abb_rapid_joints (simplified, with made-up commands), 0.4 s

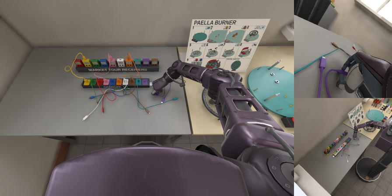R joints 62 23 -99 50 136 -67 -115, 463 -58 807, -7 19 -98, -48 86 20, 6, tips 14 25 91, 15 50 93, 6 37 53, -8 35 47, -18 35 43. Torso joints 733. Base. Head 0 63. Camera 114 -2 1434, 45 0 -89, 0 -100 0
MoveAbsJ [62.0,23.3,-98.8,50.4,135.7,-66.8,-114.7], v10, fine, tool0;
g_MoveTo 5.8;
Set_thumb [14.2,25.1,90.5];
Set_index [15.3,49.7,92.6];
Set_middle [5.7,37.3,52.8];
Set_ring [-8.4,34.7,47.5];
Set_little [-18.3,35.3,43.2];
Set_torso [733.2];
Set_base [0.0,0.0,0.0];
Set_head [0.0,63.0];

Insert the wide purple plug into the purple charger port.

MoveAbsJ [66.5,21.4,-104.3,54.2,127.2,-65.7,-109.8], v60, fine, tool0;
g_MoveTo 16.3;
Set_thumb [13.7,19.6,90.2];
Set_index [14.3,60.7,91.7];
Set_middle [5.7,36.0,60.6];
Set_ring [-8.4,33.7,52.5];
Set_little [-17.3,33.1,48.4];
Set_base [0.0,0.1,0.0];
Set_head [0.1,62.9];
